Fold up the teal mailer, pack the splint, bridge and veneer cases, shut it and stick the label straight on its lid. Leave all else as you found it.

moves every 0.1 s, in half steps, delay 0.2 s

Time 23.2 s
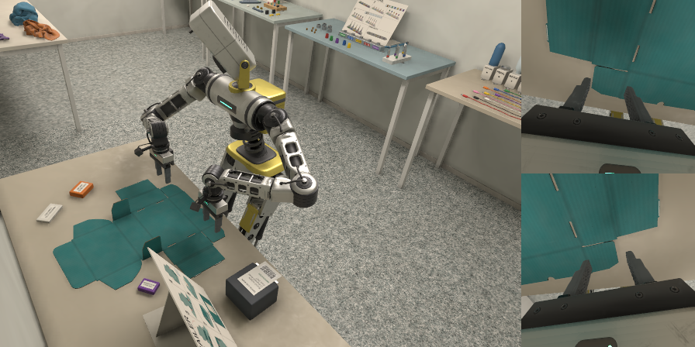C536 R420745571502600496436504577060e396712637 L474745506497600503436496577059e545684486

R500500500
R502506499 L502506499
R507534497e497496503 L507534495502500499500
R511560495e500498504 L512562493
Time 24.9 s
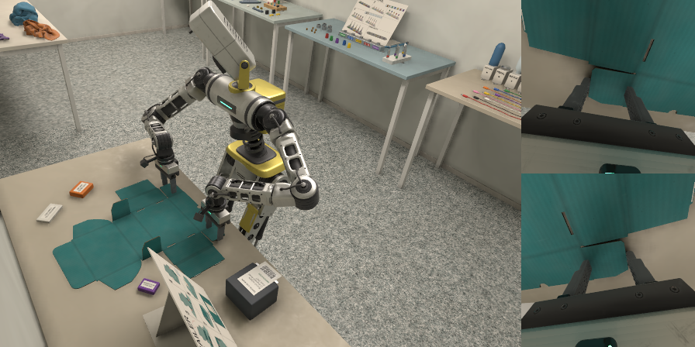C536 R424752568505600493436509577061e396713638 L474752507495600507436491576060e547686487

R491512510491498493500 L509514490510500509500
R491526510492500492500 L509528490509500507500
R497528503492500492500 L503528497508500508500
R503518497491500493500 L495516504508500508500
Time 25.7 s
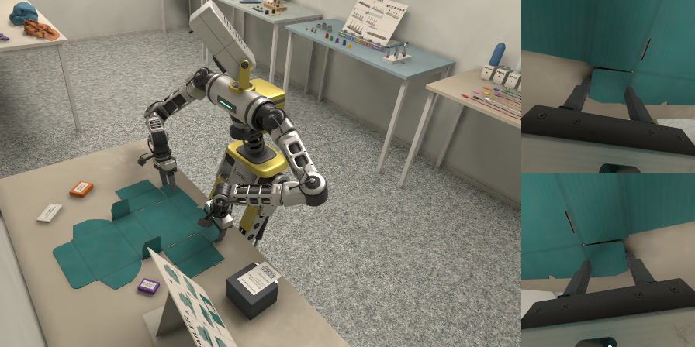C536 R423754568516597482438524574061e397713647 L474753507484597520438474574060e554683489

R507498495 L464458543508502508500
L454472556
L451488559
R501500497 L451508559
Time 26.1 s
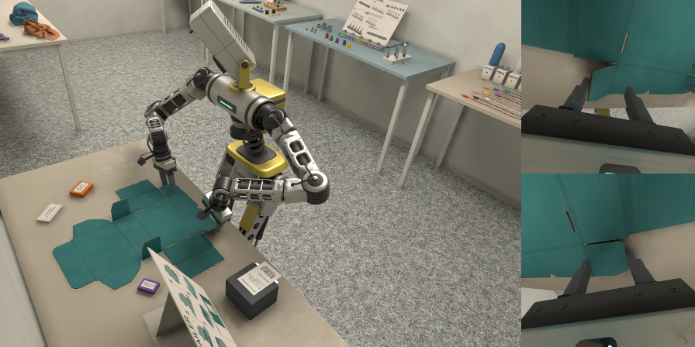C536 R424754568516597481438525574060e397713647 L469745513479594526440467573059e550684487

R501498497 L453526554e439534495
R504480494494500496500 L465538541
R511462489490500491500 L478540526
R519456479490500491500 L490530513
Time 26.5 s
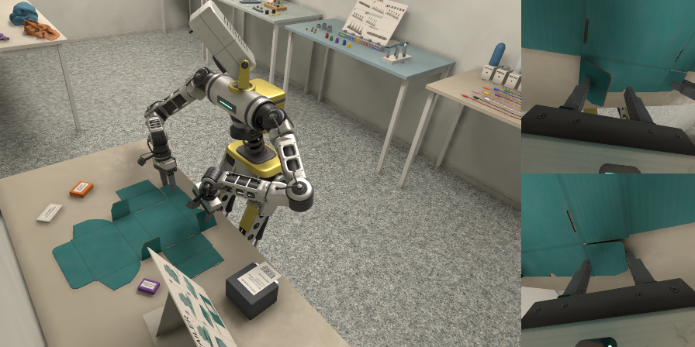C536 R424754567517597481438526574060e397713647 L460747524479594526440466573059e540690486

R528460464493500494500 L495516504
R544474449 L498510501
R551492440 L498510501503500501500
R549510441
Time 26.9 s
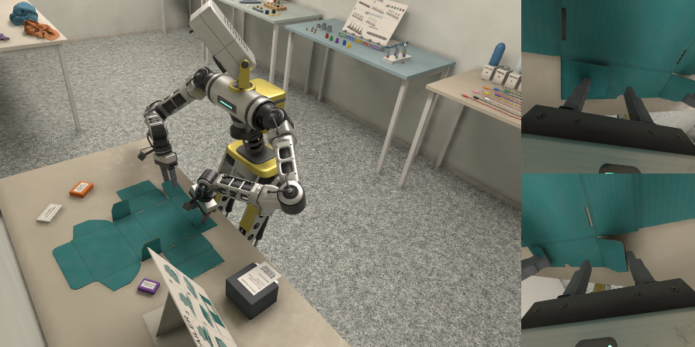C536 R427745563521594475440533573061e396713644 L458752527479594526440467573059e536694487

R545524447
R535536459
R523542473
R510528487
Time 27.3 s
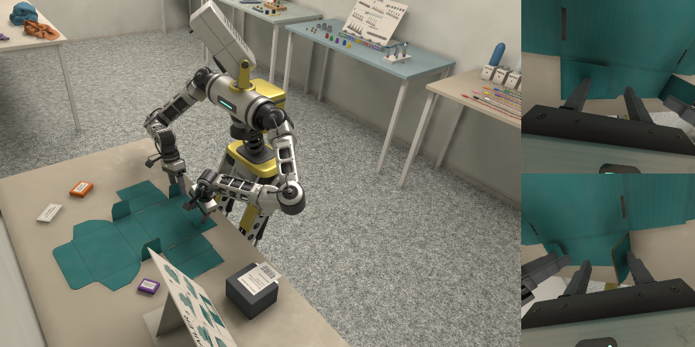C536 R438747550521594475440533572060e402717627 L457752527479594526440467573058e536694487

R502510495
hold
hold
hold
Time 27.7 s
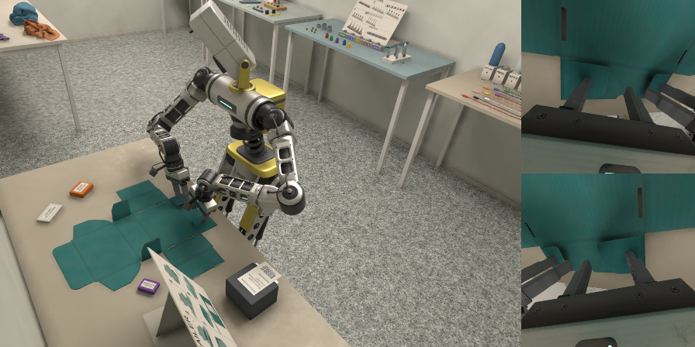C536 R440752548521594475440533572060e404719627 L457752527479594526440467573058e536694487

R497458503e484482494 L503466497
R492416508 L508422492
R485394515 L513396484
R484402520500496500506 L519402479500504500507
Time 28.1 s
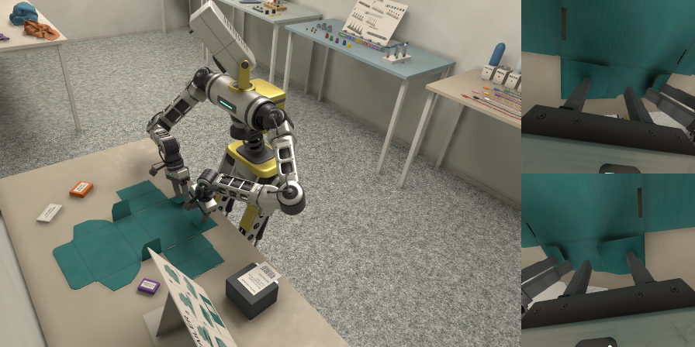C536 R440749548522594475440533572060e402717626 L458750527479594526440467572059e536693487

R496440510500474504500 L518442482494524500500
R511482495502452510509 L514484488489548500511
R519502488503442512500 L511506489487558501500
R520502485501440513506e488458460 L513508490486560502505
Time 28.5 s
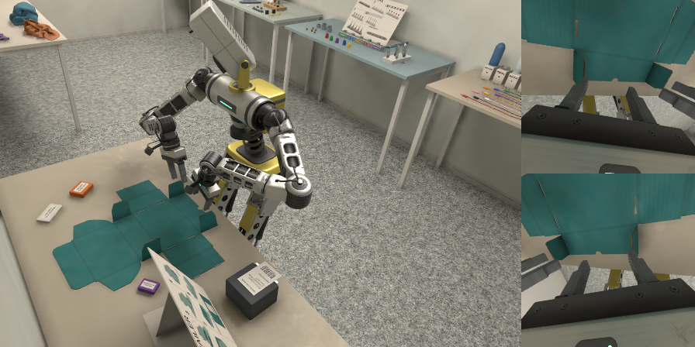C536 R438729551522595477430532564071e397709620 L461731523481595526449468580072e539685485

R519502488501440513500e488454460 L513508490485560500500
R517502489501442513506 L511508489485560500506
R518502486501442513500 L511508489486558502500
R518500486501442513506 L512508488486558502506
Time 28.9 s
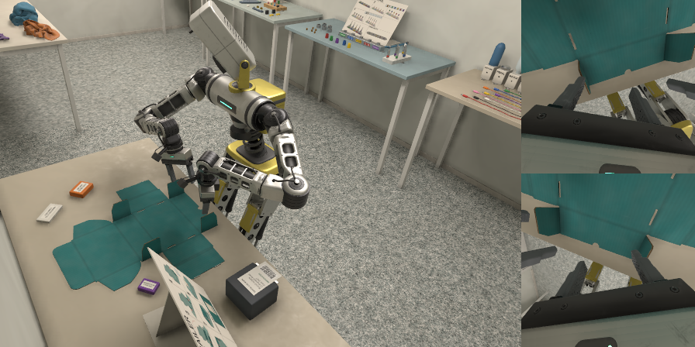C536 R442730548521597487409525532077e395702613 L464732521490597522484476596077e537685484

R519502488501440513500e501456461 L512508488486558502500
R516506487500440511509e503452460 L510506487485560500505
R514524486501442513500 L508506488485560500500
R515544483501442513512 L508508488486558502506
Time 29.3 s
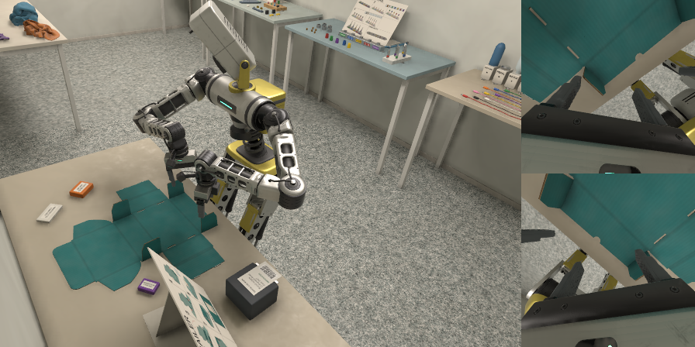C536 R446730545516599496402516490089e397696604 L466734519497599515527487595089e534685484

R514560481501442513500 L510508487486558502500e499492498
R513564484500444511500 L510506487486554502500e499488498
R509542490500466506500 L506504493491534499500
R503516497499488503500 L502500499497512499500
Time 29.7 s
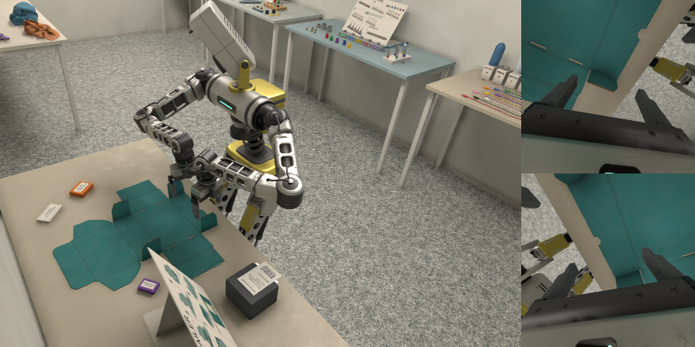C536 R449739542507600502415507449110e401693597 L468735516501600504566497575100e533684484

hold
hold
R502532490500502500500
R504566483499504498500 L499506498
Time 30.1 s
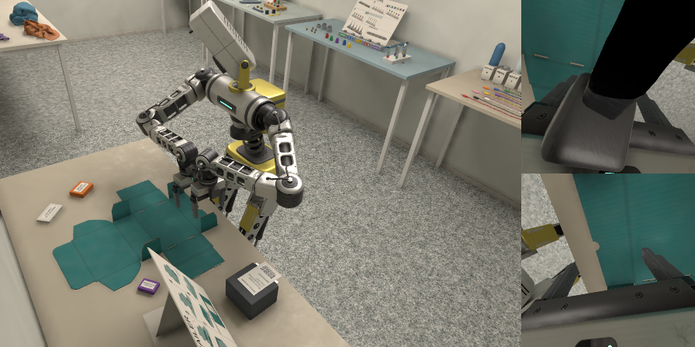C536 R450744540504600503424505436110e403694595 L469736515501600500577499564100e533683483

R504570490 L500534494501500502500
R501554497500502500500 L498564490
R500530500 L499578487
L496574484501502502500
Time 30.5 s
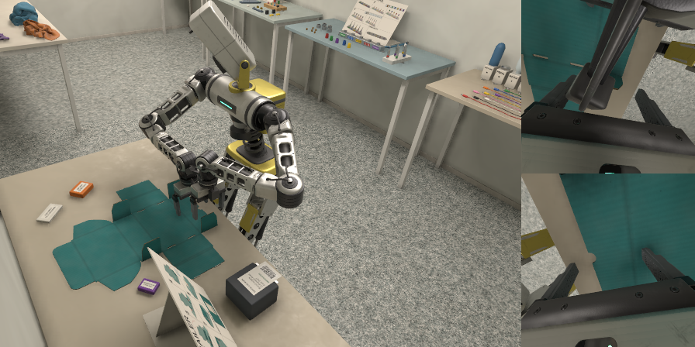C536 R451755538504600503422505437109e406699595 L469740514500600500577500564100e534685484

L489538483
L484496483
L480470482
L482462482
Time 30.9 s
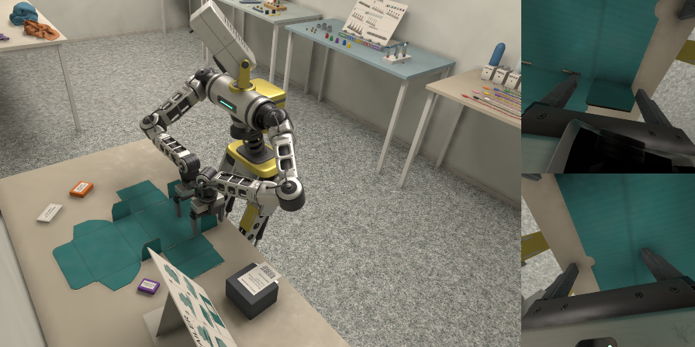C536 R451756538501600501422501437109e406699595 L468752512500600500577500563100e534689485

L476460478
L473462477498500501491
L470466476
L470472476500500500466
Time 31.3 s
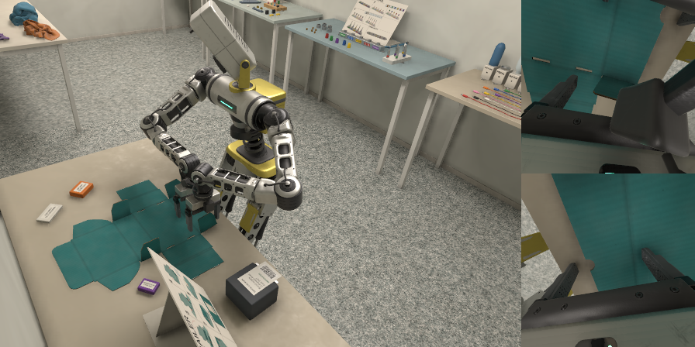C536 R450756538501600500422500438110e406699595 L463744508500600500577500563100e531686484

L473478477
L476486480499498503477
L478494479
L474508474499500503494
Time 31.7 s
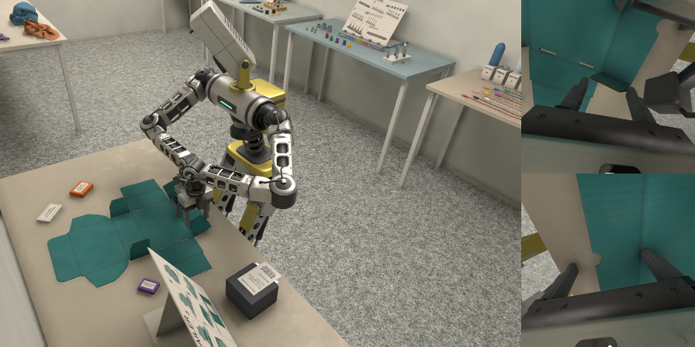C536 R450756537500600500422500438110e406699595 L459739504501600501578499563065e528685483

L471518473
R505516507510498492475 L474530474
R498494501 L483534481496498502500
R493472499508498492466 L494538490
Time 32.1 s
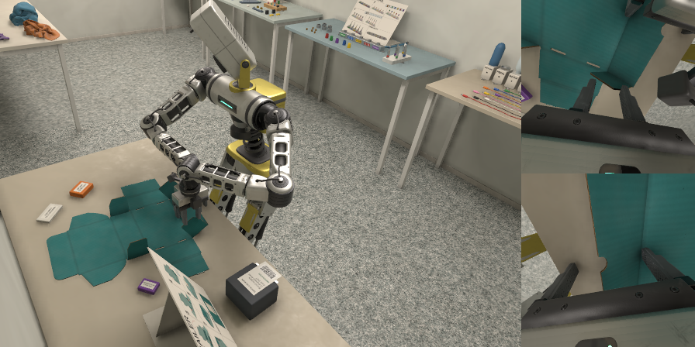C536 R450756537500600499422500438110e406699595 L455736501500600502578499563042e524684483

R485462489503500497500
R482468484502500499475
R480482482501500502500
R482492484500500500473
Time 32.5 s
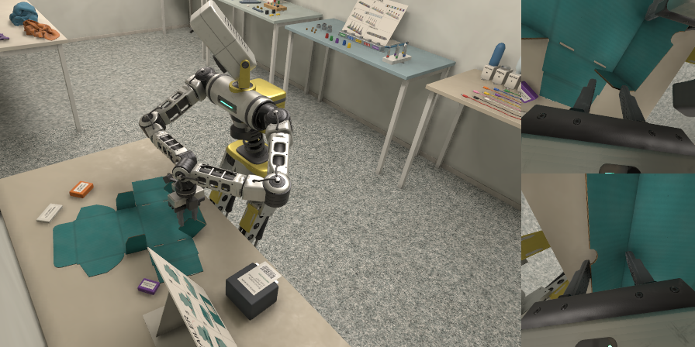C536 R448751536502600501422502437059e405697594 L452735500500600501578499563041e522684483

R483498485498500501500
R486496488497500503492 L499502498
R490498491
R493502494
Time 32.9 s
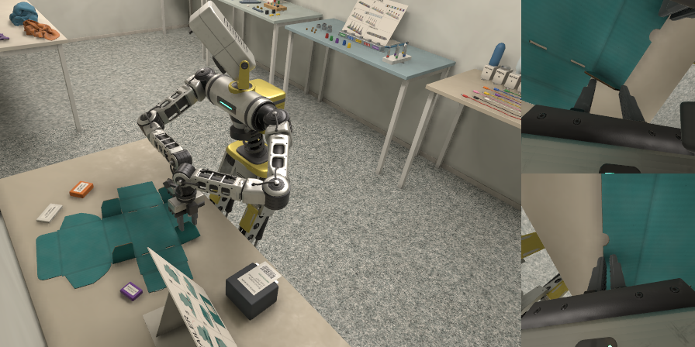C536 R444749533501600500422501437008e404695594 L452740499500600501577500564040e523685484

R496502495
R497500497
hold
hold
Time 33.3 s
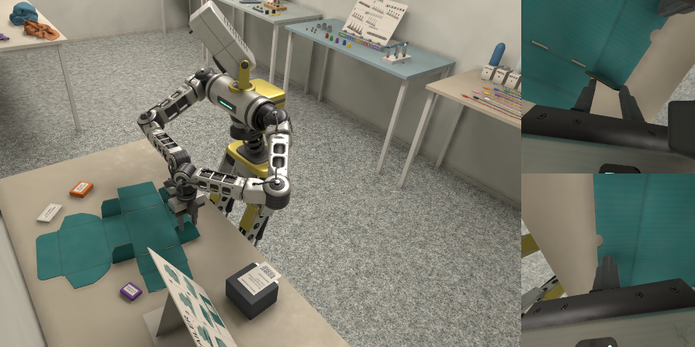C536 R443748532500600500422500437000e405694593 L452740499499600500577500564040e523685484

hold
R471492477500510500528 L500472500500502500505
R440484454500518500540 L500448500500506500532
R427492444500520500535 L500458494500516500500
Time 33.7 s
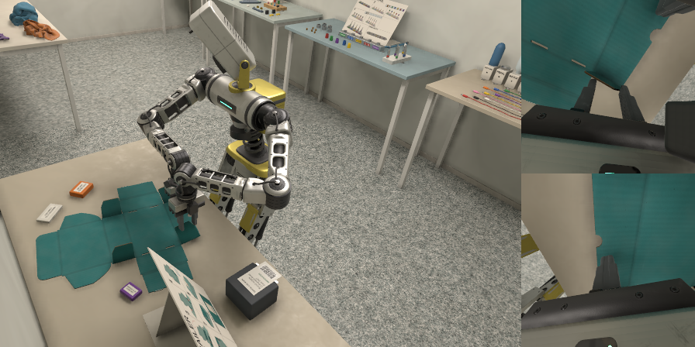C536 R442748531500600500422500438003e405694593 L453740499500600500577500564040e523685484

R428508446500520500540 L501484487500526500528
R425518445500518500500 L501498482500528500500
R426522446500516500510 L502500484500526500500
R444530458498512501500 L502500490500518500500e504490498
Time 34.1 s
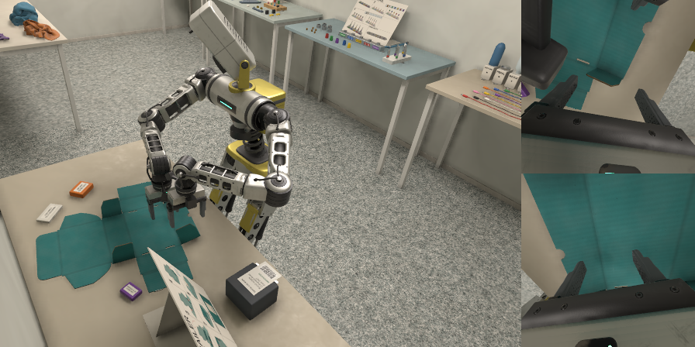C536 R424748518500600500413501451080e408690588 L453732496499600500587501550100e524682483

R462536472498508501500 L500500496
R481538486
R494534496
R500520500
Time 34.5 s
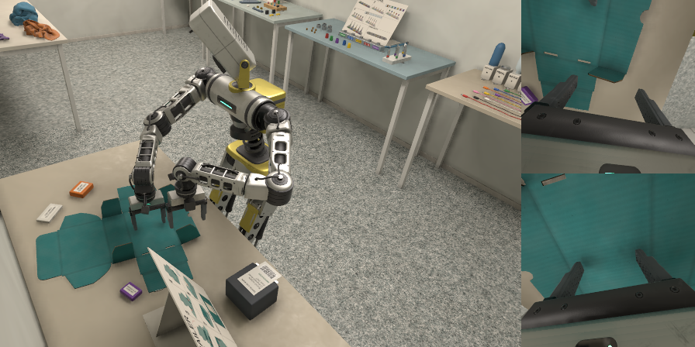C536 R415754512501600500410501457090e413690584 L453732495499600500590501543100e524681483

hold
hold
hold
hold
L499502498
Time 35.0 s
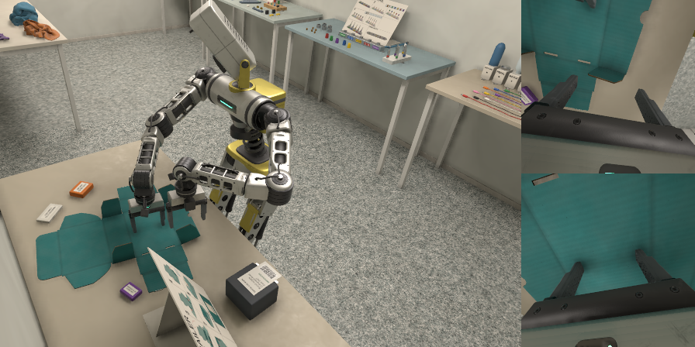C536 R415756512500600500410500457090e415691583 L453732495499600500590501543100e524681483

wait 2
R500520500 L497530497
R500526500 L494560496501500497500
L494576496
L492568497
L484536492
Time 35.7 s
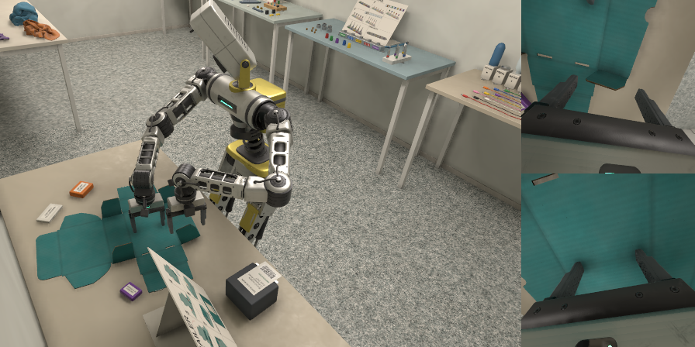C536 R415756512500600500410500457090e416691583 L452742495500600500590500543100e523685484

L475502487
L470478484
L470470484500500500489
L466470482
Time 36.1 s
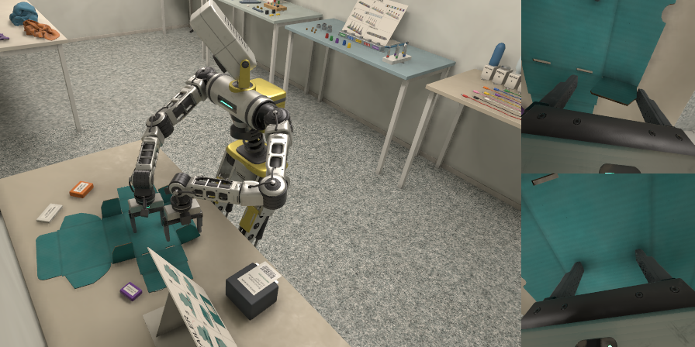C536 R415756512500600500410500457090e416691582 L448744493501600500590499543100e519686484

R503526501500500500500 L461472479499500503473
L466480482
L469494483499500503479
L472500484
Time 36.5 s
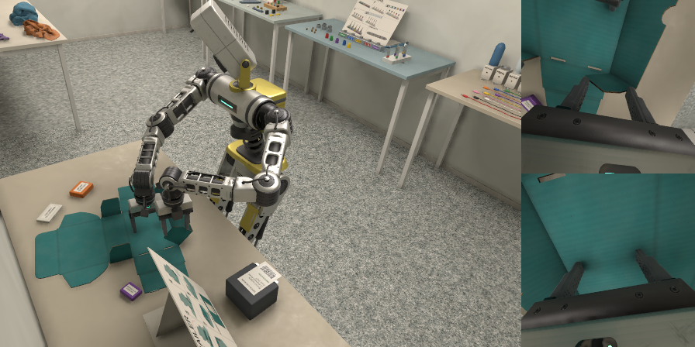C536 R415756511500600500410500457090e416691582 L442738490501600501590499543063e513684484

L472510484500500500495
L472516484
L475522487
L485520491
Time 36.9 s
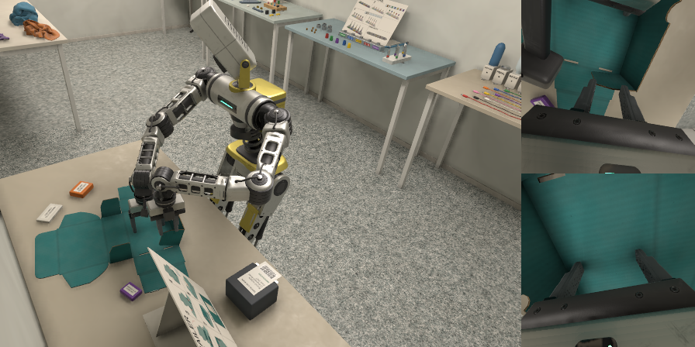C536 R415756511500600500410500457090e415691583 L437737488501600501590499543040e509684485

hold
hold
L501516497
R501520502500500500496
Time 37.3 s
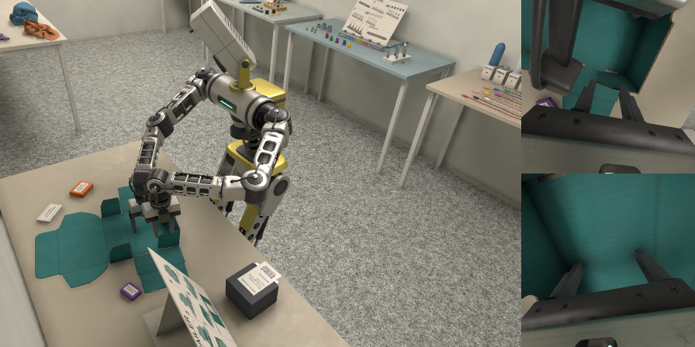C536 R415756511500600500410500457090e416691583 L434738487500600500590499543039e506684486

R501482502500502500500
R498440501500504500494e473472507
R499402498e468450502
R505398502500502500489
R526426511
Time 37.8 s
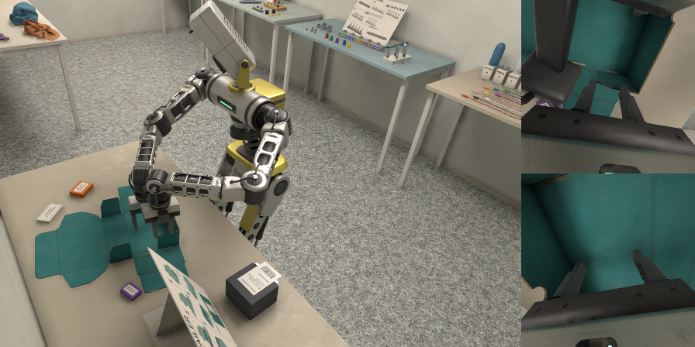C536 R415750512500600500409500458081e413688583 L434738487500600501590499543039e506684486

R549458523502500499487
R570484534
R576502538502500499488
R556526526
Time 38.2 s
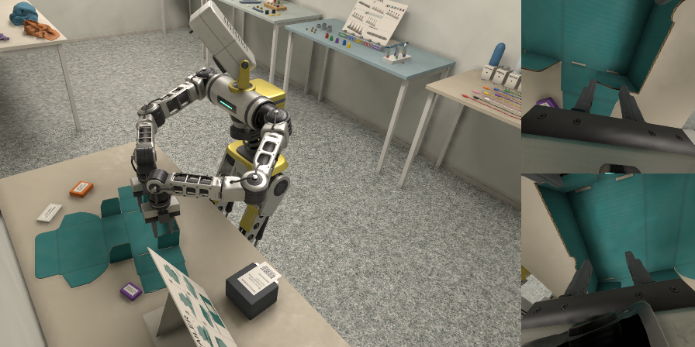C536 R421734514500600499409500459057e408682585 L434738487500600500590500543039e506684486

R530550514500500500487
R510566504
R500568500502500499477
R499548498
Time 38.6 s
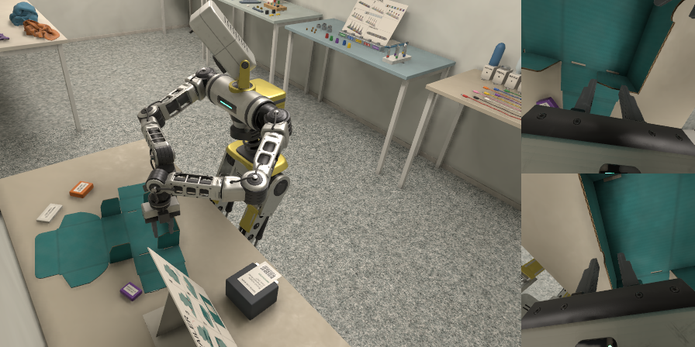C536 R433738520500600499409500459032e407687587 L434738487500600500590500543039e506684486

R497524499500500500491
R497508499
R496508500
R495508498
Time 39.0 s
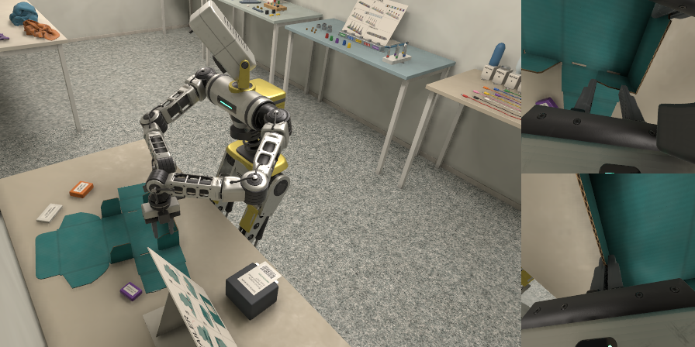C536 R433748520500600500409500459002e409692588 L434739487500600500590499543039e506684486

R492508497
hold
hold
hold
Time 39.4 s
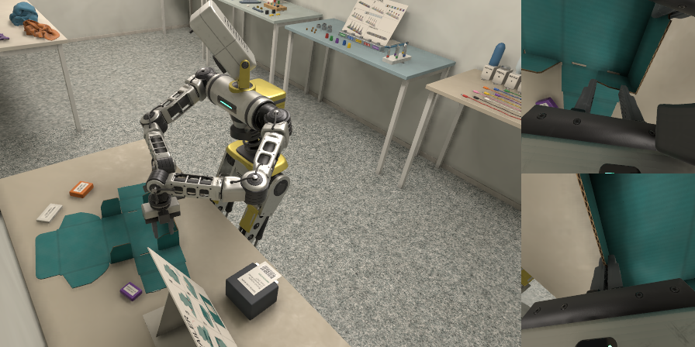C536 R432748520500600500409500458002e409692588 L434739487500600500590500543039e506684486

R495502498 L502486499
R496498500 L497462499500498500512e496476495
R501496513500496500500 L491452499498492501500
R509498527500490500500 L488462503500486500535
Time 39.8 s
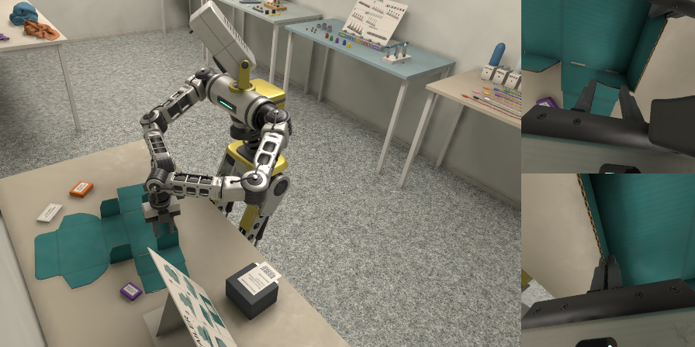C536 R432748519500600500409500459002e409691588 L434735486500600500590499543041e506682486

R512500534499486498500e478500520 L483480507500478500500
R514500533501486497500 L479494507500472500516
R512500534501486497500 L474506500500474500500
R515502535501486497500 L471516493500482500507
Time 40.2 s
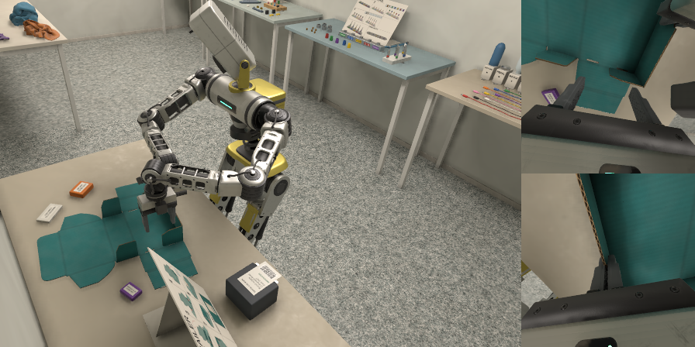C536 R434747526499600500413499451002e405691592 L431730487500600500582500557092e502680486

R514502533501486497500 L469528483500490500500
R512502534501486497500 L469532478
R512502534501486497500 L480522484
R512502530501488497500 L493508494
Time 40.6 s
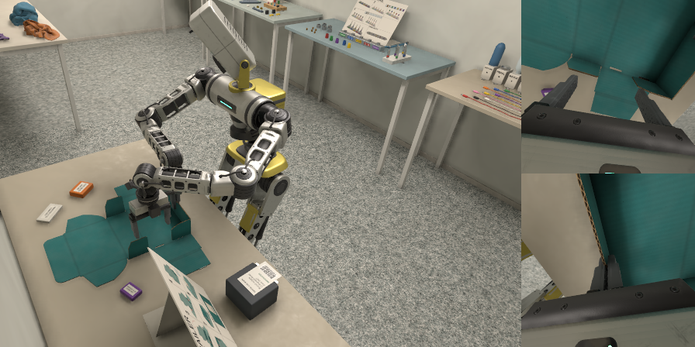C536 R437747533499600500419499441002e401693596 L424735484501600501577499564099e496682489

R510508518
R505516507499498498500
R504520500499498498500
R504526500501498497500
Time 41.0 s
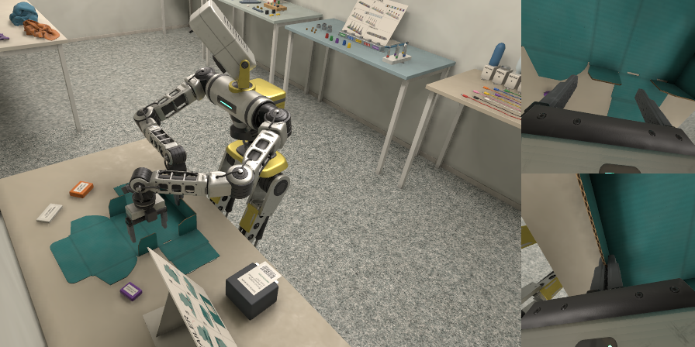C536 R438748537500600500422499437002e400693598 L423736484500600500577499564099e495682490

hold
hold
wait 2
L497534499
R504524500 L497568497
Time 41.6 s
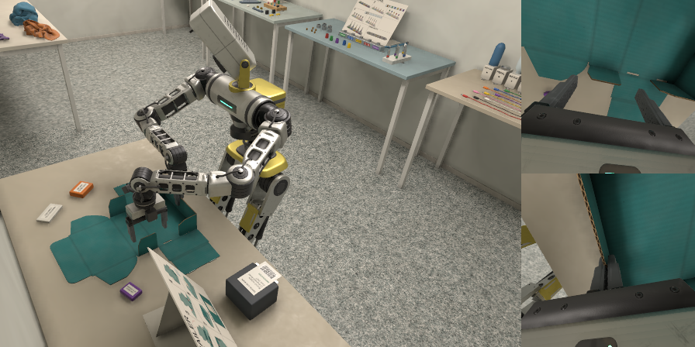C536 R438748537499600499423499437002e400693598 L423736484500600500577500564099e495682490

L497582497
L497572499
L506536508
L514496514
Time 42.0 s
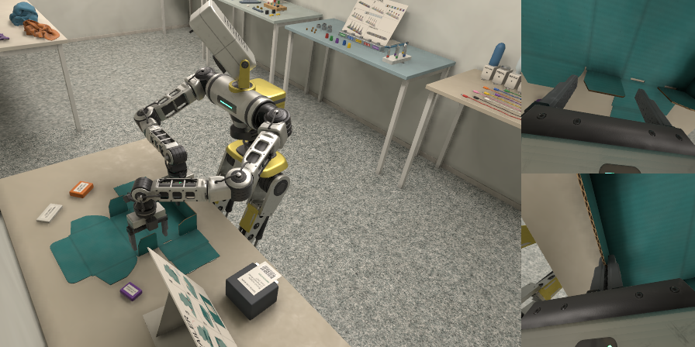C536 R438748537499600499423499437002e400694598 L423749484501600500577499564099e494689492

L519468514
L521458515
L526460522
L530464526502500499496e532482482
